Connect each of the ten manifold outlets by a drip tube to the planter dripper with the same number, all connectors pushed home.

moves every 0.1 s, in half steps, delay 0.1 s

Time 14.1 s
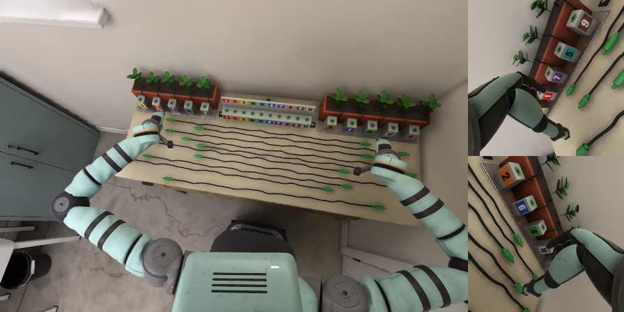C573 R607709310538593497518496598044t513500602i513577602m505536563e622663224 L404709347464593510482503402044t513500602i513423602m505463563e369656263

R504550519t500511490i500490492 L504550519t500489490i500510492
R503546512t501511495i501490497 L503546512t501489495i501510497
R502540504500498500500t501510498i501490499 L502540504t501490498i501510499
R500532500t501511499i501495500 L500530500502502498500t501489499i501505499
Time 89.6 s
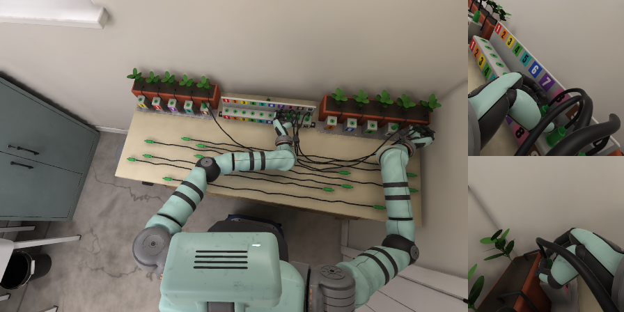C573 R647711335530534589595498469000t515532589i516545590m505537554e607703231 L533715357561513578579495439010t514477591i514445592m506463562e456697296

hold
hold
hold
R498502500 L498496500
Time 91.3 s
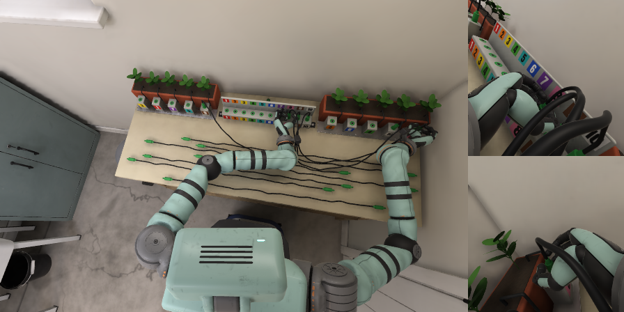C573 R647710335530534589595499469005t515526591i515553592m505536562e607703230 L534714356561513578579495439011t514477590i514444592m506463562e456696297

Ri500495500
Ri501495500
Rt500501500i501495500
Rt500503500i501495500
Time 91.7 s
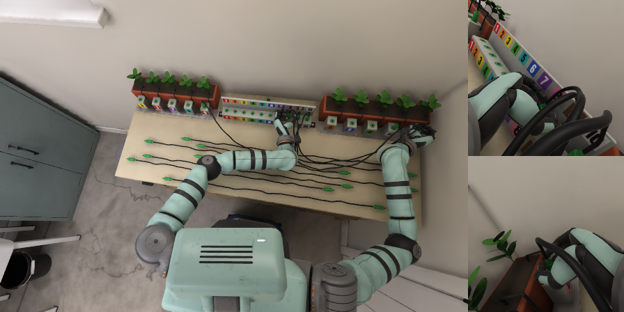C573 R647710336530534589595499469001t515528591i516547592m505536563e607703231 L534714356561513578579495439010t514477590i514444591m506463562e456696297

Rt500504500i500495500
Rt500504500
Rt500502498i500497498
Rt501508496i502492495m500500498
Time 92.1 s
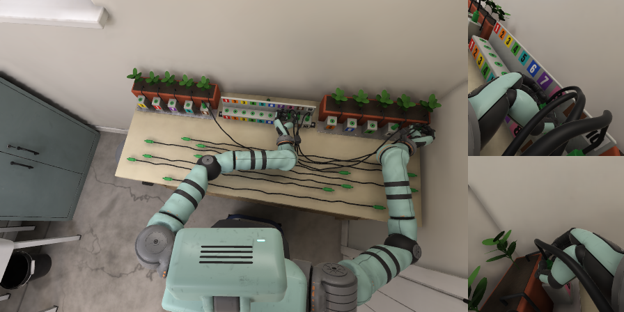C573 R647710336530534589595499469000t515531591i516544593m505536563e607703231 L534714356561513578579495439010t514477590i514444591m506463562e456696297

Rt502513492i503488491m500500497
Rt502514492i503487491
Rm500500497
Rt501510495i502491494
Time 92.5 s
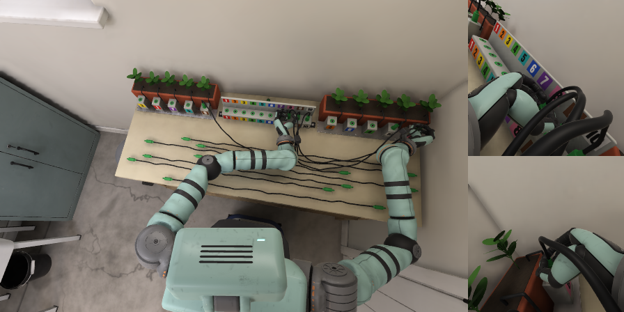C573 R647710336530534589595499469000t515533590i516541591m506536558e607703231 L534715356561513578579495439010t514477590i514444591m506463562e456696297

Rt500507497i501494497m500500497
Rt501507497
Ri501494496m500500497
Ri501493495
Rt501508496m500500498
Rm500500498
Rm500501498
R498498496
R500502498m500501499
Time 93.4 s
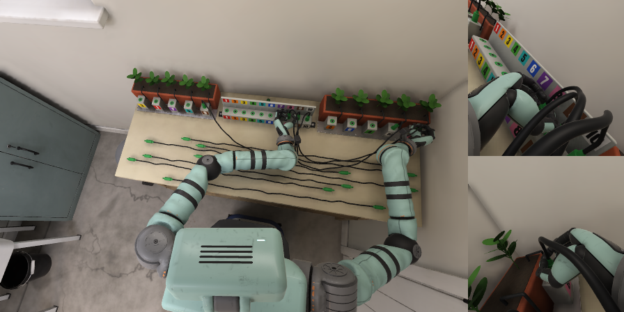C573 R647710336530534589595499469000t515533591i517541591m506537553e607703230 L534715356561513578579495439010t514477590i514444591m506463562e456696297

R500510498
R500518498t501510495i501491494
R500524498t501511494i502490493
R500528500t500513493i502489492
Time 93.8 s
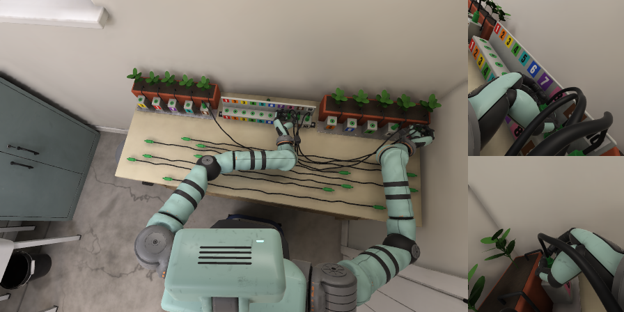C573 R648711336530533590595498469000t516533590i517541591m506538553e607704231 L533714356561513578579495439010t514477590i514444591m506463562e456696297

R504530502t500514491i502489491
R508532503t501516491i503487490
R504508498t501515490
R495494489
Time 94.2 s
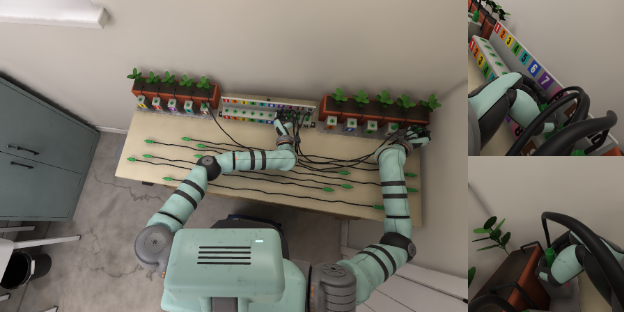C573 R648716337530534589595499469000t516533590i516541591m506538553e605706232 L534715357561513578579495439010t514477590i514444591m506463562e456696297

R491480489t500510493i502492493m500500502
R493470491t499500497i500504498m500500504 L494494495
R495472493t498491501i498513501m500498507
R496482498t498490502i498514501m500499506
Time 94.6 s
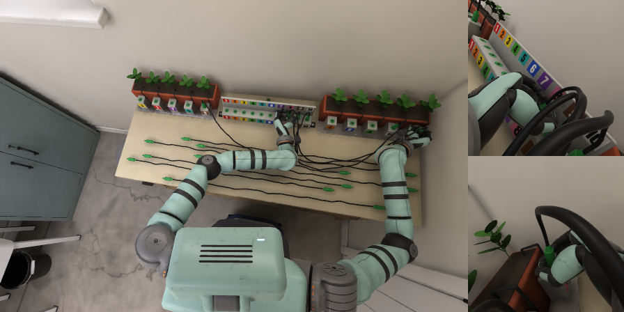C573 R648713335530534589595499469000t516533590i516541591m506538553e606705230 L534714356561513578579495439010t514477590i514445591m506463562e456696297

R496488500t498490501i498512501m500500505
R496492498t499495499i499505500m499500506
R496494496t500499499m500500504
R498494496m500500502
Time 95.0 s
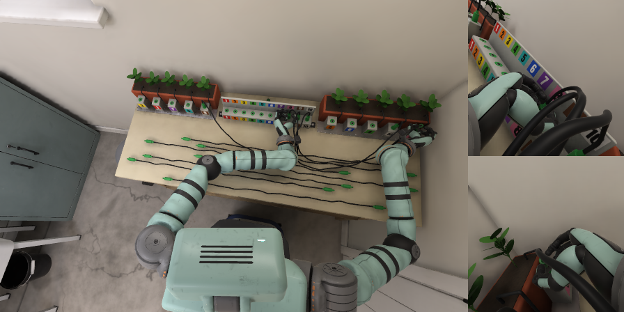C573 R648711335530534589595499469011t514522591i514556591m505536562e607704230 L534715356561513578579495439010t514477590i514445591m506463562e456696297

hold
hold
R498496500495500487500
R498496502492500477500
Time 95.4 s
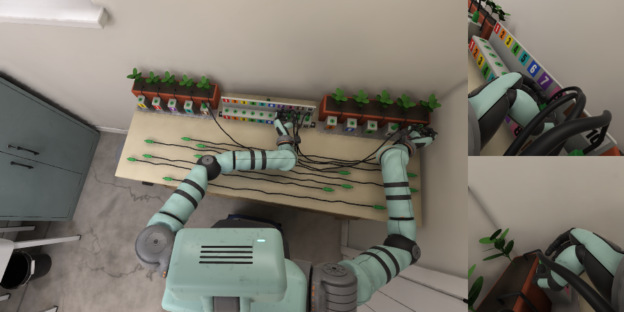C573 R648711335531534589595495469010t514523591i514556591m505537562e607704230 L534714356561513578579495439010t514477590i514445591m506463562e456696297

R498494502492500475500
R498494500492500475500
R500496500494500481500
R498496500497500490500
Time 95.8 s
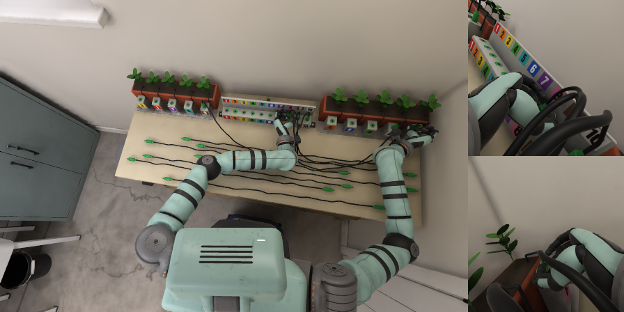C573 R648711336537533587592477470010t514523591i514556591m505537562e606704231 L534714356561513578579495439010t514477590i514445591m506463562e456696297

R498494500499500494500
R498494498
hold
hold
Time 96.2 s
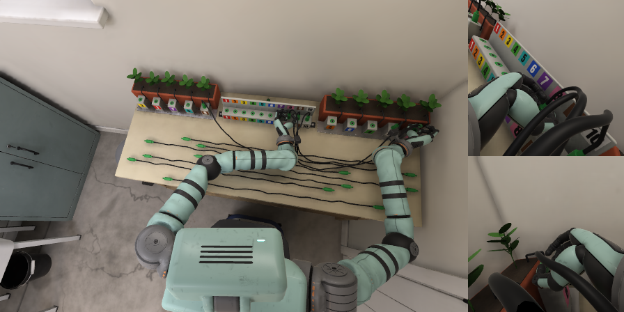C573 R648711336538533587592474470010t514523591i514556591m505537562e606704231 L534714356561513578579495439010t514477590i514445591m506463562e456696297

Rt500502500i500497500
R496496500t501505500i501495500
hold
Rt500503500i500495500
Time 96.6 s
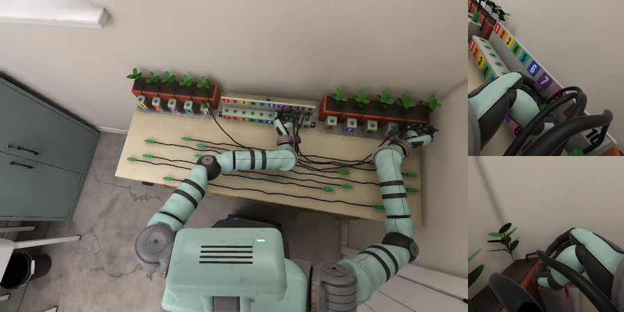C573 R648711336538533587592474470005t515526591i515552592m505537562e606704231 L534714356561513578579495439010t514477590i514445591m506463562e456696297

Rt500498500i501495500
Rt499496500i500495500
Ri501495500
Rt500498500i501495500
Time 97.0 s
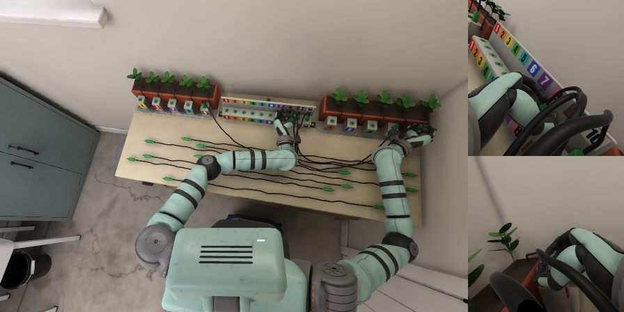C573 R648711336538533587592474470005t514524591i515547592m505537562e606704231 L534715356561513578579495439010t514477590i514445591m506463562e456696297

Rt500504499i500498499
Rt501511496i501493495m500500498
Rt502515493i502490492m500500497
Ri503488492
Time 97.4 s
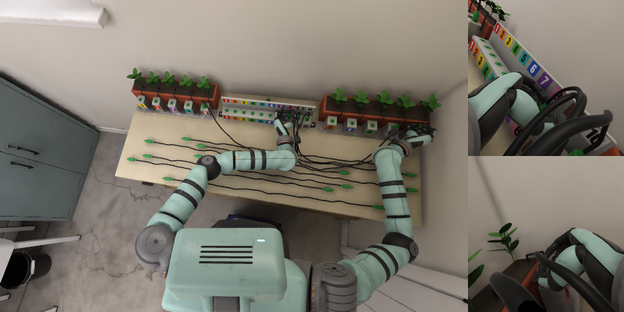C573 R648711336538533587592474470003t514526590i515546592m505537561e606704231 L534714356561513578579495439010t514477590i514445591m506463562e456696297

Rt502513494m500500497
Rt502514494i503486491m500500497
hold
Rt502515493m500500497
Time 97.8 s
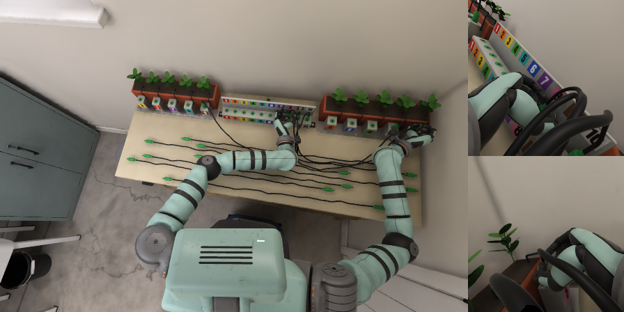C573 R648711336538533587592474470002t515527590i516547593m506537557e606704231 L534714356561513578579495439010t514477590i514445591m506463562e456696297

Ri503485490
hold
Rm500500498
hold
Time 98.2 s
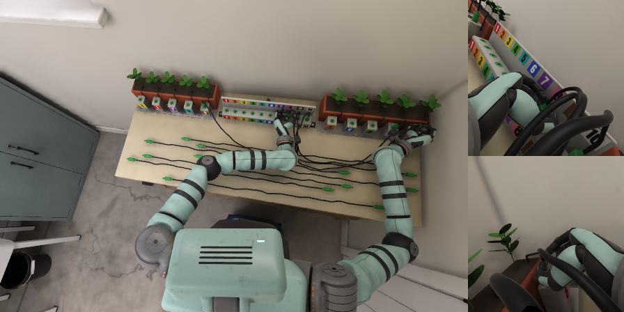C573 R648711336538533587592474470002t515527590i516547593m506537554e606704231 L534714356561513578579495439010t514477590i514445591m506463562e456696297

hold
Rm500501498
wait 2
R496494498499502506500
R496488496497506512500
R497484494494512518500
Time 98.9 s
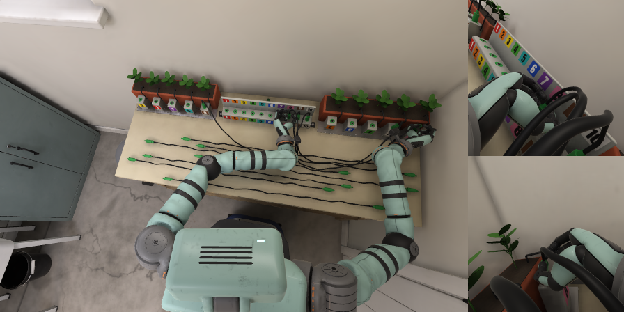C573 R648710335538535585592478468001t514528590i516547593m506538552e607704232 L534715356561513578579495439010t514477590i514445591m506463562e456696297

R495482491494516523500t501510496i502488492
R495484493493516527500t501505499i501494497
R494486495491516529500t501507498i501493496
R496486496491518529500t501504499i501495498
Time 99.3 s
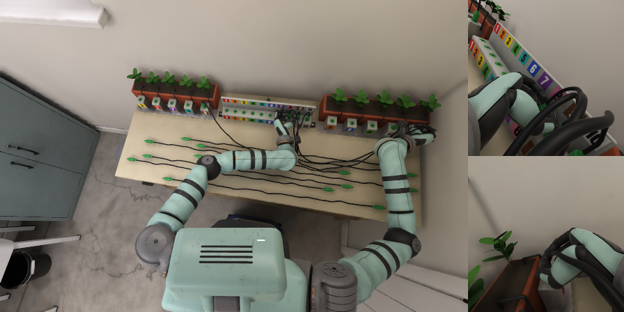C573 R647708334539548578591494458000t515533589i517541590m506538552e607700237 L534714356561513578579495439010t514477590i514445591m506463562e456696297

R496488496491518529500t501505499e486490539
R496490496491516529500e480498540
R494494497491514525500t501506498i502494496e480500540
R496496498494512520500t501505498i501494496
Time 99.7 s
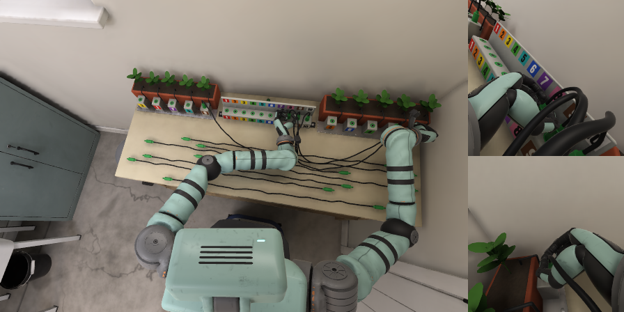C573 R647707334537560571585509448000t515533589i516541591m506538552e605699242 L534714356561513578579495439010t514477590i514445591m506463562e456696297

R498496498497510514500e487496527
R498494498497506508500
hold
hold
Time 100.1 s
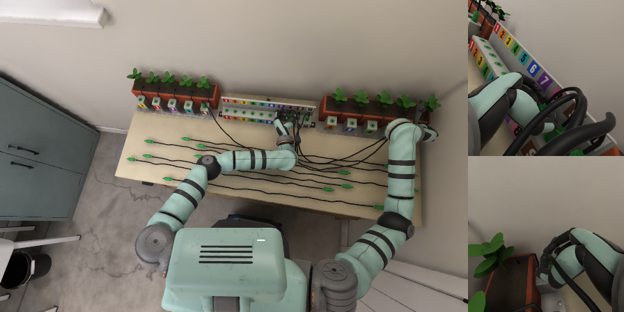C573 R647708333535565567581515443000t515533589i517541591m506538552e603698247 L534715356561513578579495439010t514477590i514445591m506463562e456696297

hold
hold
R497490494
R493484485e498508496
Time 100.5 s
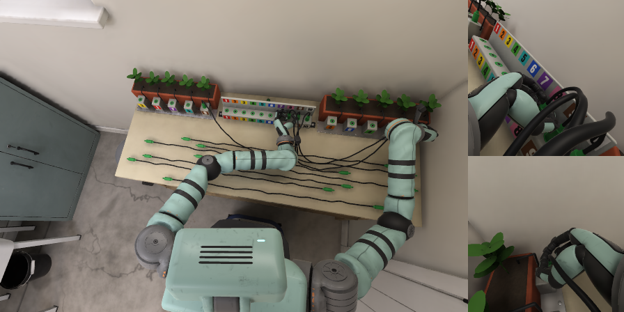C573 R647707333536565567581515443000t515533589i517541591m506538552e603698247 L534715356561513578579495439010t514477590i514445591m506463562e456696297

R489484473e497518488
R486490462
R482494454t501506497i501493495
R481500452t501508497i501492495
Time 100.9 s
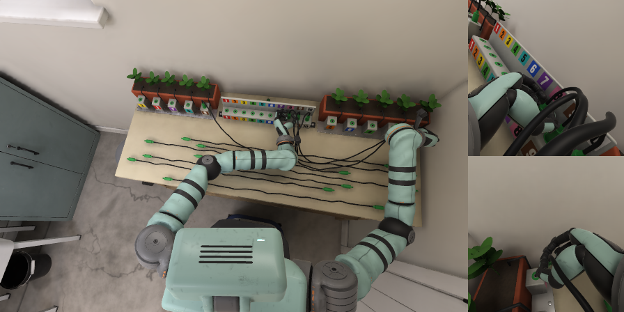C573 R644706326536565567581515443000t515533589i517541591m506538552e605701240 L534714356561513578579495439010t514477590i514445591m506463562e456696297

R487500469503494492500t501509496i501491494
R493498487504488482500t502510495i502490493
R497498494507482475500t502509495
R499500492507478467500t501506497i501493495
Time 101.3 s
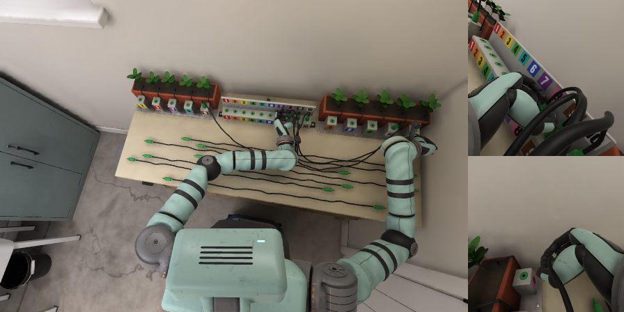C573 R643706322537558572587506451000t514533590i516541591m506538552e605705232 L534715356561513578579495439010t514477590i514445591m506463562e456696297

R499500492508474461500
R499498494508472459500t501507497i501492495
R501498494506470456500t502508496i502491494
R500498496502468456500t502510495i502490493
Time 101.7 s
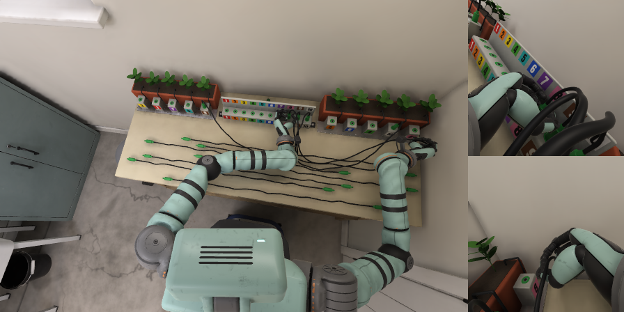C573 R643706321536543583593480469000t514533590i517541592m506538552e604711220 L534714356561513578579495439010t514477590i514445591m506463562e456696297

R500498498500468458500t502511494i502489491
R502498500498468458500t503513493i503488490e510492461
R504498502496468457500t503513492i503487489e517478466
R504498502492468459500
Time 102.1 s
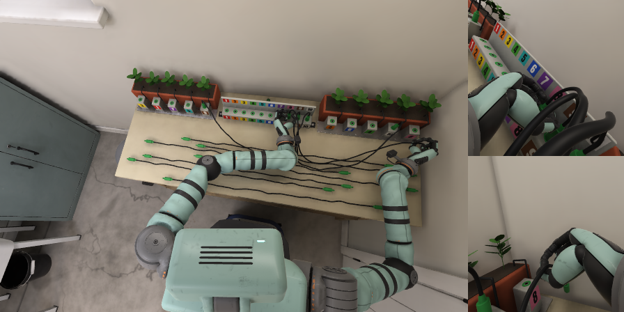C573 R644706321529535589588454489000t514534590i516541591m506538552e606711212 L534715356561513578579495439010t514477590i514445591m506463562e456696297

R502496502488466461500
R500496504484466462500i503487490
R499496506479466466500
R499498506477466468500
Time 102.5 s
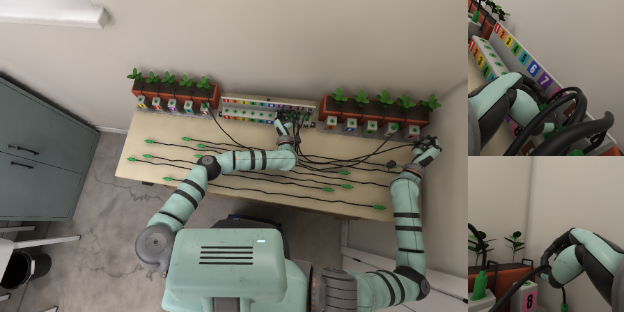C573 R644707323515540591568429520000t514534590i516541591m506538552e610703206 L534714356561513578579495439010t514477590i514445591m506463562e456696297

R496498504473466471500
R494498503468468475500
R490498503466468477500
R486500503464468478500
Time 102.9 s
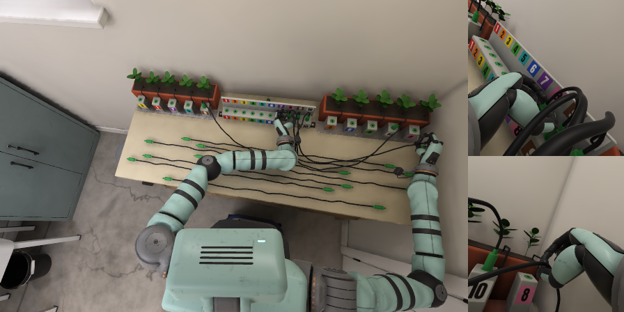C573 R643708324504555583547425547000t514534590i516541591m506538552e614696205 L534714356561513578579495439010t514477590i514445591m506463562e456696297

R482500500462470482500
R478502496459470484500
R475504491457472484500
R469506489457474486500
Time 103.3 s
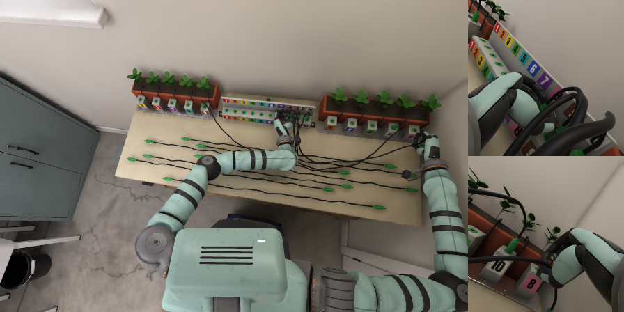C573 R639711323496580560519441579000t514534590i516541591m506538552e619674209 L534715356561513578579495439010t514477590i514445591m506463562e456696297

R465508487457478486500
R465510485457482484500
R470510483461490484500
R472510483467496485500
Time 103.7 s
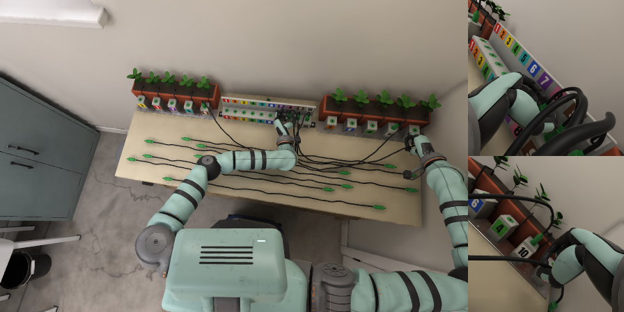C573 R632715319500595533503467594000t514534590i516541591m506538552e619659214 L534715356561513578579495439010t514477590i514445591m506463562e456696297

R475508485474502483500
R477508488478506482500
R479510490478510480500
R481510492478514476500
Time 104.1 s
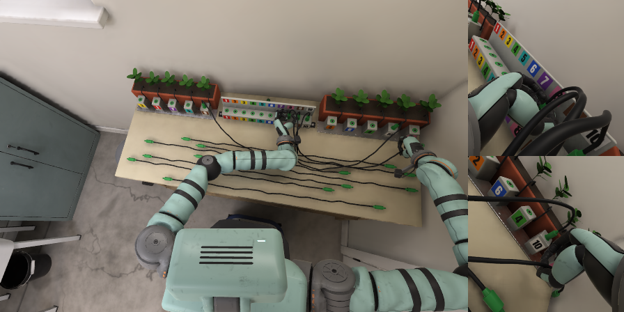C573 R628718316515598514503485599000t514534590i516541591m506538552e619655217 L534714356561513578579495439010t514477590i514445591m506463562e456696297

R484508496482518474500
R488506499484520474500
R492502499488516479500
R492500499492512483500
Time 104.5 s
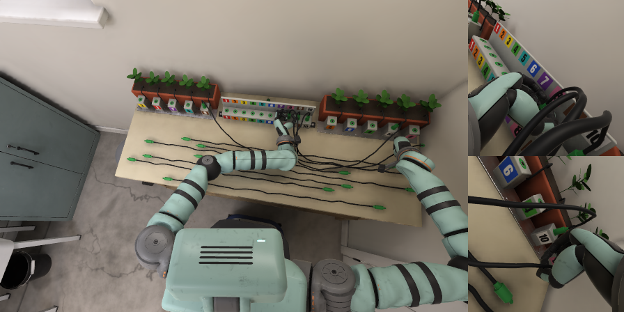C573 R627719315532595501514495599000t514534590i516541591m506538552e619658220 L534715356561513578579495439010t514477590i514445591m506463562e456696297

R494500497
R498498498498502498500
hold
hold
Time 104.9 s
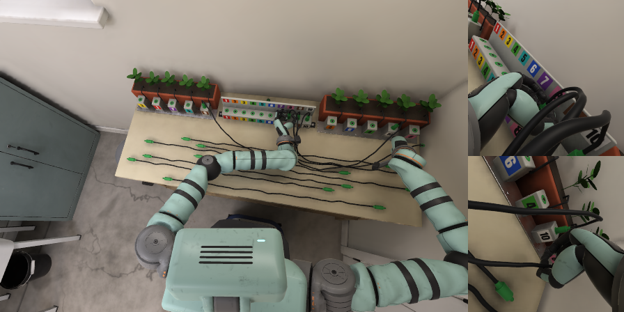C573 R627720315537593497517497598000t514534590i516541591m506538552e618659223 L534715356561513578579495439010t514477590i514445591m506463562e456696297

hold
hold
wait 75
L498504498
L498512496500496500500
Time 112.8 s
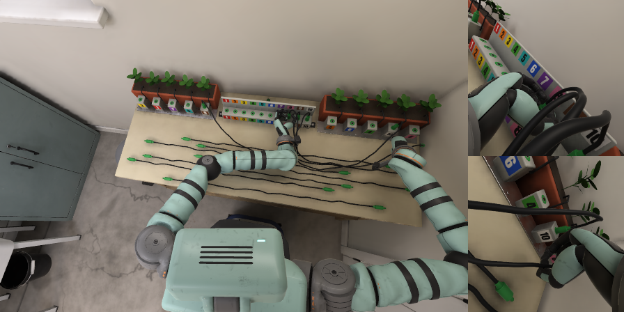C573 R627720315537593497517497598000t514534590i516541591m506538552e618659223 L534715356561513578579495439010t514477590i514445591m506463562e456696296

L498514496
L496512498500496500500
L498506498
L498502498
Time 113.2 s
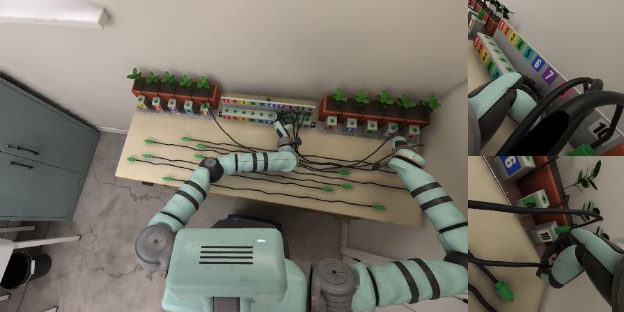C573 R627720315537593497517497598000t514534590i516541591m506538552e618660223 L534718356558513580581495442010t514477590i514445591m506463562e458698295

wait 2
Lt500497500i500502500
Lt501495500i501504500
Li501504500
Li500504500
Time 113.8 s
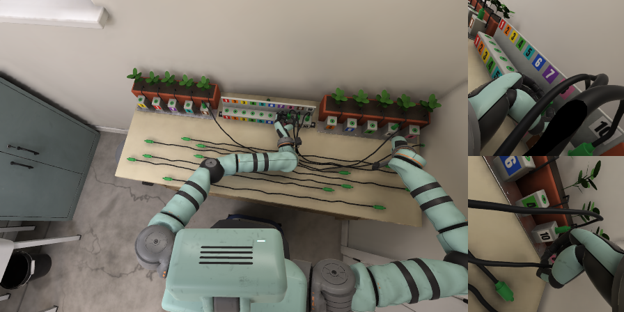C573 R627720315537593497517497598000t514534590i516541591m506538552e618660223 L534719356558513580581495442006t514474591i515447591m506463562e458698295

Li500504501
Lt500503500i499500500
Lt500495497i501506497m500500499
Lt501488493i502512492m500500497
Lt502485492i503514491
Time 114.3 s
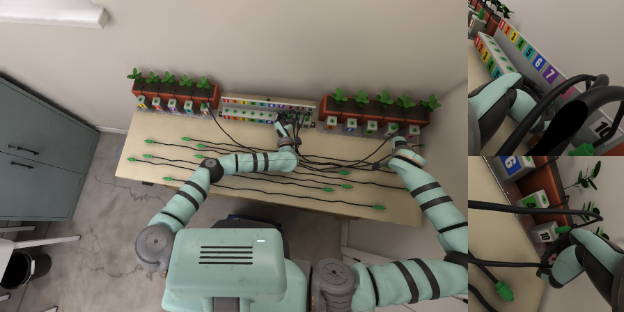C573 R627720315537593497517497598000t514534590i516541591m506538552e618660223 L534719356558513580581495442002t515472589i515451591m506463561e458698295

Lt502489495i503512494m500500497
Lt501488495m500500497
L496496496t501490496i502510495
Lt501493497i502507496m500500497
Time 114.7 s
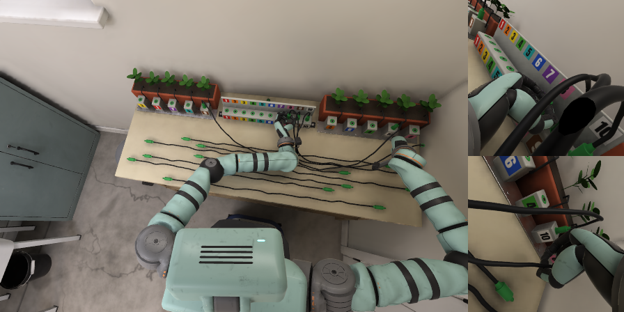C573 R627720315537593497517497598000t514534590i516541591m506538552e618659223 L534719356558513580581495442002t515472590i515451591m506463558e458698295

Lt501492496i502509495
Lt501493497i501508496m500500498
Lt501492496i501509495m500500498
Lt501493497i501508496m500500498
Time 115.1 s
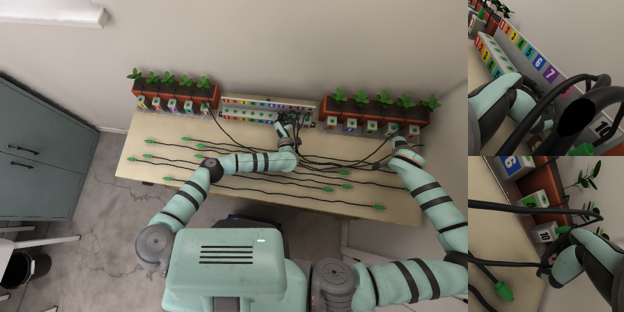C573 R627720315537593497517497598000t514534590i516541591m506538552e618659223 L534719356558513580581495442002t515472590i515451591m506463555e458698295

L498494498m500500498
L498490496m500499498
L498488496
L496484498t502491496i502510495
L496482496t503489494i503512493
